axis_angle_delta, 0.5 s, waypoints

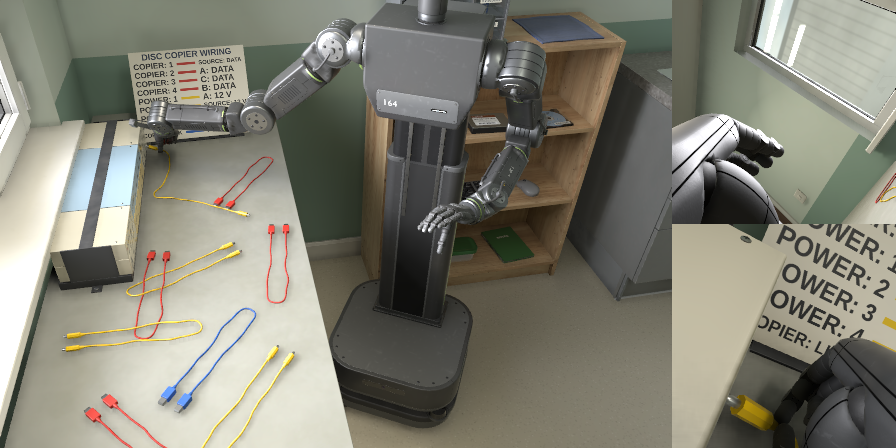R 60 -801 820, 8 -22 -97, -94 -33 -1, 0, tips 11 31 91, 16 42 92, 6 37 54, -9 36 48, -18 35 43. L 337 104 936, 82 -28 -49, -37 40 -84, 81, tips 13 10 103, 18 -89 104, 3 -90 105, -11 -90 102, -24 -88 86. Base. Camera 1383 248 1783, -74 -26 -62, -34 94 1

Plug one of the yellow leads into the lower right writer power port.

right position: -1.4 2.3 0.0; thumb: 0.5 1.1 -0.5; index: 0.2 -0.9 -0.7; middle: 0.0 0.1 -0.1; ring: 0.0 0.0 -0.1; little: 0.0 0.0 0.0
left position: 0.0 0.0 0.0
base: 0.0 0.0 0.0
